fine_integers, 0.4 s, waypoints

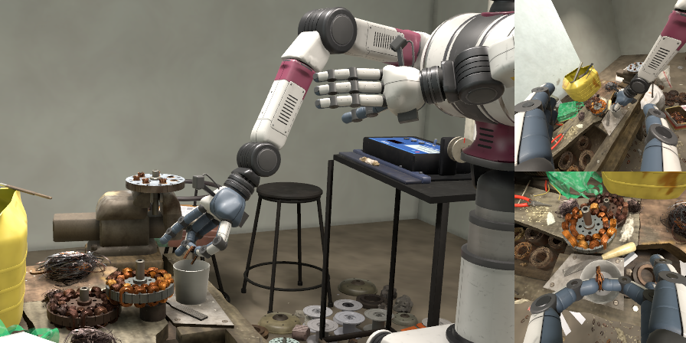R 727 -71 813, 63 17 -75, 25 -97 0, 3, tips 0 -11 128, 23 79 145, 0 9 129, -23 77 145. L 533 128 1125, 71 -66 -25, -70 -61 -38, 126, tips 0 76 145, 23 -74 147, 0 -74 147, -23 -74 147. Camera 1101 1153 1233, -37 -91 -19, -93 38 3
72650,-7098,81297,-28375,-3618,-10612,261,0,-1115,12766,2303,7906,14497,0,917,12893,-2303,7729,14550,53334,12777,112468,19571,-12750,17769,12610,0,7575,14485,2303,-7410,14652,0,-7410,14652,-2303,-7410,14652

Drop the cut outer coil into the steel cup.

72648,-7098,81059,-28369,-3594,-10613,759,0,-1484,12821,2303,7893,14505,0,1041,12914,-2303,7722,14556,53322,12779,112469,19572,-12754,17767,12610,0,7575,14485,2303,-7410,14652,0,-7410,14652,-2303,-7410,14652
